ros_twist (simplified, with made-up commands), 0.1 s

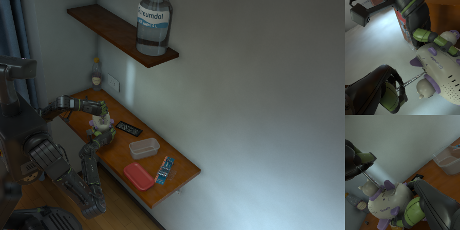R 463 20 80, 44 88 -20, 89 -45 -1, 73, tips 16 3 125, 21 93 126, 4 90 125, -12 85 121, -28 104 102. L 485 29 222, 95 23 -19, -21 97 11, 0, tips 17 -39 105, 19 -55 107, 7 -45 62, -10 -44 56, -22 -42 51. Base. Camera -292 -1062 1271, 61 49 -62, 71 -70 14

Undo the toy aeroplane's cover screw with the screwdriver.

right_twist: {linear: {x: 0.000, y: 0.000, z: 0.000}, angular: {x: 0.00, y: 0.00, z: 0.00}}
right_gripper: {position: 0.058}
right_thumb: {thumb_x: 0.000, thumb_y: 0.000, thumb_z: 0.000}
right_index: {index_x: 0.000, index_y: 0.000, index_z: 0.000}
right_middle: {middle_x: 0.000, middle_y: 0.000, middle_z: 0.000}
right_ring: {ring_x: 0.000, ring_y: 0.000, ring_z: 0.000}
right_little: {little_x: 0.000, little_y: 0.000, little_z: 0.000}
left_twist: {linear: {x: -0.006, y: 0.022, z: 0.005}, angular: {x: 0.03, y: -0.03, z: 1.52}}
left_gripper: {position: 0.000}
left_thumb: {thumb_x: 0.000, thumb_y: 0.000, thumb_z: 0.000}
left_index: {index_x: 0.000, index_y: 0.000, index_z: 0.000}
left_middle: {middle_x: 0.000, middle_y: 0.000, middle_z: 0.000}
left_ring: {ring_x: 0.000, ring_y: 0.000, ring_z: 0.000}
left_little: {little_x: 0.000, little_y: 0.000, little_z: 0.000}
cmd_vel: {linear: {x: 0.000, y: 0.000}, angular: {z: 0.00}}
